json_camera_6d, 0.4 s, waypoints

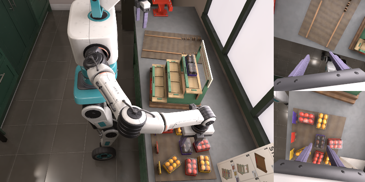R 253 253 959, -3 61 79, 100 -4 7, 63. L 29 -473 1363, -4 61 79, 46 72 -53, 86. Base. Camera 1816, 4 -61 -79
{"right": {"position": [0.253, 0.253, 0.959], "rotation": [-0.074, -0.789, 0.610, 0.997, -0.038, 0.072], "gripper": 0.063}, "left": {"position": [0.029, -0.473, 1.363], "rotation": [0.888, -0.344, 0.305, 0.458, 0.716, -0.527], "gripper": 0.086}, "base": [0.000, 0.000, 0.000]}

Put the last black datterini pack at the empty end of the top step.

{"right": {"position": [0.251, 0.277, 0.990], "rotation": [-0.065, -0.789, 0.610, 0.997, -0.030, 0.067], "gripper": 0.063}, "left": {"position": [0.029, -0.473, 1.363], "rotation": [0.888, -0.344, 0.305, 0.458, 0.716, -0.527], "gripper": 0.086}, "base": [0.000, 0.000, 0.000]}
